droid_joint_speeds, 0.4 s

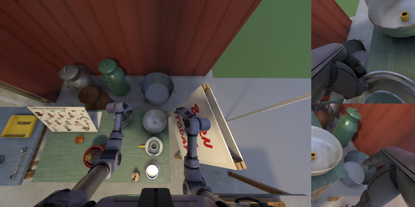R joints -10 -7 115 13 -74 -33, 400 -189 215, 0 0 -100, 87 50 0, 96, tips 15 -12 123, 26 105 124, 5 106 125, -16 106 122, -40 102 103. L joints 12 1 73 22 -70 -57, 473 234 100, -12 17 -98, -61 77 21, 0, tips 14 -39 124, 21 -52 124, 5 -52 125, -12 -42 56, -28 -39 51. Torso joints 619. Base. Head 0 69. Camera 216 0 987, 36 0 -93, 0 -100 0

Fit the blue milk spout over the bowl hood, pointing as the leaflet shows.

[0.00, 0.00, 0.00, 0.00, 0.00, 0.00, 0.00, 0.000, 0.000, 0.000, 0.000, 0.000, 0.000, 0.000, 0.000, 0.000, 0.000, 0.000, 0.000, 0.000, 0.000, 0.000, -0.13, 0.28, 0.73, 0.38, -0.76, -0.31, 1.00, 0.000, 0.000, 0.000, 0.000, 0.000, 0.000, 0.000, 0.000, 0.000, 0.000, 0.000, 0.000, 0.000, 0.000, 0.000, 0.000, 0.000, 0.000, 0.000, 0.00, 0.00]
